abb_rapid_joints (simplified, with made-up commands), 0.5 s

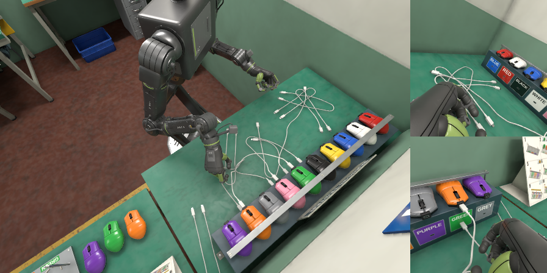R joints -13 16 13 135 -12 -90 84, 371 -388 102, 50 9 -86, 16 -99 -1, 10, tips 17 29 106, 17 65 108, 6 43 74, -10 40 66, -21 39 59. L joints -18 16 -24 128 -15 -40 95, 401 72 96, 50 -73 -47, -82 -57 0, 10, tips 17 -29 106, 17 -65 108, 6 -43 74, -10 -40 66, -21 -39 59. Torso joints 459. Base. Camera 427 -638 855, -24 42 -87, 91 41 -5
T_ROB_R: MoveAbsJ [-13.0,15.7,12.8,135.5,-11.6,-89.8,84.4], v10, fine, tool0;
T_ROB_R: g_MoveTo 9.8;
T_ROB_R: Set_thumb [17.4,29.4,106.5];
T_ROB_R: Set_index [17.5,65.1,107.6];
T_ROB_R: Set_middle [6.2,43.3,73.9];
T_ROB_R: Set_ring [-10.0,40.3,66.1];
T_ROB_R: Set_little [-21.1,39.2,59.3];
T_ROB_L: MoveAbsJ [-18.1,16.3,-23.8,128.2,-14.7,-39.8,94.9], v10, fine, tool0;
T_ROB_L: g_MoveTo 9.8;
T_ROB_L: Set_thumb [17.5,-29.4,106.4];
T_ROB_L: Set_index [17.4,-64.9,108.0];
T_ROB_L: Set_middle [6.3,-43.4,74.0];
T_ROB_L: Set_ring [-9.8,-40.2,66.2];
T_ROB_L: Set_little [-21.4,-39.0,59.4];
Set_torso [458.6];
Set_base [0.0,0.0,0.0];

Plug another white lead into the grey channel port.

T_ROB_R: MoveAbsJ [-40.0,37.4,37.6,123.7,47.2,-52.6,49.6], v300, fine, tool0;
T_ROB_R: g_MoveTo 9.9;
T_ROB_R: Set_index [17.0,65.1,107.5];
T_ROB_R: Set_middle [6.2,43.7,73.9];
T_ROB_R: Set_ring [-10.0,40.4,66.1];
T_ROB_R: Set_little [-20.9,39.1,59.3];
T_ROB_L: MoveAbsJ [-18.2,16.2,-23.8,128.1,-14.8,-39.8,94.9], v10, fine, tool0;
T_ROB_L: g_MoveTo 9.9;
T_ROB_L: Set_thumb [17.4,-28.6,106.5];
T_ROB_L: Set_index [17.5,-65.2,107.8];
T_ROB_L: Set_middle [6.3,-43.6,74.0];
T_ROB_L: Set_ring [-9.8,-40.2,65.9];
T_ROB_L: Set_little [-20.8,-39.3,58.8];
Set_base [0.1,0.0,0.0];
